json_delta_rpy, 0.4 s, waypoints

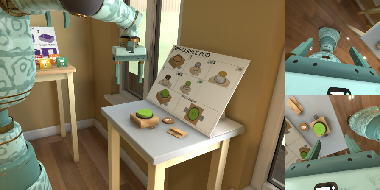R 246 -485 174, 0 0 -100, -77 64 0, 72. L 348 -6 339, 0 0 -100, 0 -100 0, 110. Base. Camera -412 -922 403, 82 47 -34, 51 -86 3

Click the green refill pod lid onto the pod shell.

{"right": {"position": {"x": -3.0, "y": 4.6, "z": 4.7}, "rotation": {"roll": 0.2, "pitch": 0.3, "yaw": 0.0}}, "left": {"position": {"x": 0.1, "y": 0.0, "z": 0.1}, "rotation": {"roll": 0.0, "pitch": -0.1, "yaw": 0.0}}}
